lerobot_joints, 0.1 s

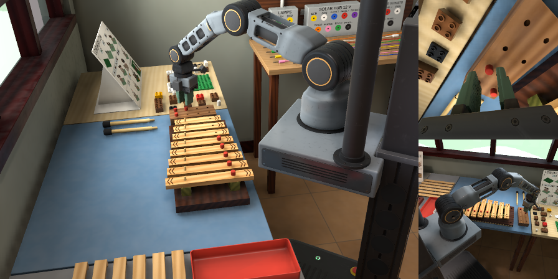R joints 13 68 59 0 53 82, 638 -138 79, 0 0 -100, -100 10 0, 26. Torso joints 573. Base. Camera -232 1101 805, 45 -73 -52, -86 -50 -5
{"j1.pos": 13.5, "j2.pos": 68.0, "j3.pos": 59.1, "j4.pos": 0.2, "j5.pos": 52.7, "j6.pos": 82.1, "grip.pos": 28, "t1.pos": 572.9, "forward.pos": 0.0, "left.pos": 0.0, "turn_left.pos": 0.0}

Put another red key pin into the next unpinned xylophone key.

{"j1.pos": 13.4, "j2.pos": 68.4, "j3.pos": 59.1, "j4.pos": 0.2, "j5.pos": 52.3, "j6.pos": 82.1, "grip.pos": 28, "t1.pos": 572.8, "forward.pos": 0.0, "left.pos": 0.0, "turn_left.pos": 0.0}
